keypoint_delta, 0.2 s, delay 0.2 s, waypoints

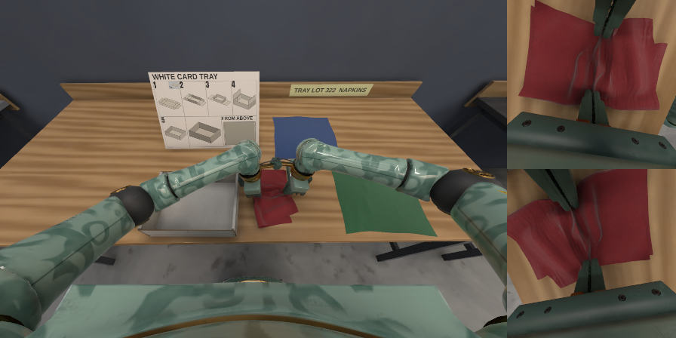R 122 553 298, -18 98 0, 1 1 100, 2. L 14 553 290, 17 99 -1, 0 -1 -100, 2. Base. Head 0 54. Camera 570, 0 81 58, 100 0 0

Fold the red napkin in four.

R500503498500501498500501507 L500504499499500497500499506 B500500500 E498500
